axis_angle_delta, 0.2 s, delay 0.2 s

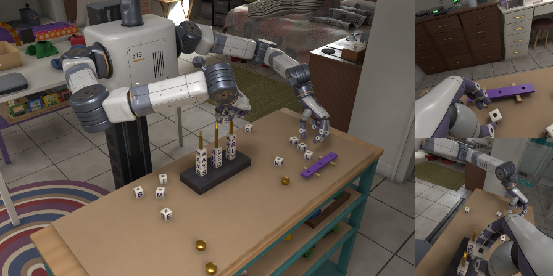R 510 -2 1037, -41 0 -91, 0 100 0, 19, tips 15 29 124, 24 63 125, 6 62 125, -10 42 56, -22 42 51. L 620 304 885, 10 -40 -91, -97 -24 0, 31, tips 15 -24 124, 24 -70 125, 6 -70 125, -10 -40 66, -22 -39 60. Base. Camera 1189 -668 1564, -63 56 -53, 67 74 -1

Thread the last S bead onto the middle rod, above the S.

right gripper: 0.4; thumb: 0.2 2.1 -0.7; index: -0.1 -1.1 -0.3; middle: 0.0 -1.0 -0.4; ring: 0.0 0.0 0.0; little: 0.0 0.0 0.0
left position: 0.3 0.9 -0.2; rotation: 0.10 0.10 0.99 3.5; gripper: 2.5; thumb: 0.0 -0.1 0.0; index: -0.1 0.1 0.0; middle: 0.0 0.2 0.0; ring: 0.0 0.0 0.1; little: 0.0 0.0 0.0
base: 0.0 0.0 0.0
